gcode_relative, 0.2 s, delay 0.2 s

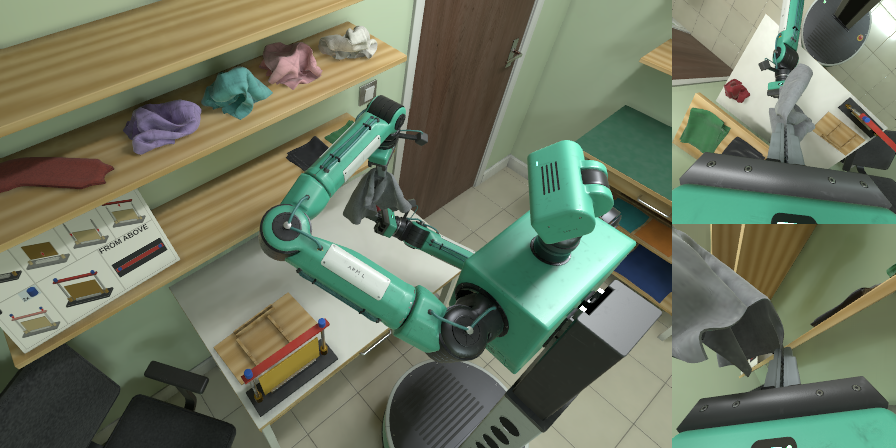R 582 56 369, 69 58 42, 72 -60 -35, 2. L 512 43 580, 8 -12 -99, -48 87 -14, 2. Base. Camera -85 673 1405, 50 -39 -77, -63 -78 -1

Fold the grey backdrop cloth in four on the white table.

T1 G91 G1 X-2.5 Y-10.3 Z6.7 A-2.2 B2.4 C-0.5 S0.0
T2 G91 G1 X4.9 Y11.7 Z-7.0 A-2.2 B1.3 C1.9 S0.0
